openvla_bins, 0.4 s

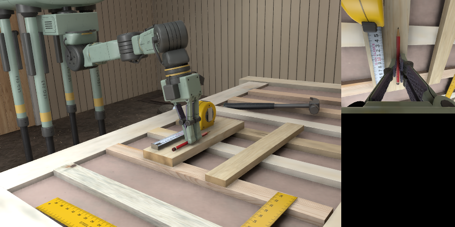R 51 53 870, 21 97 15, 72 -5 -69, 6. Camera 385, -6 -96 -28

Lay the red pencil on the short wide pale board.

128 128 128 126 128 127 42
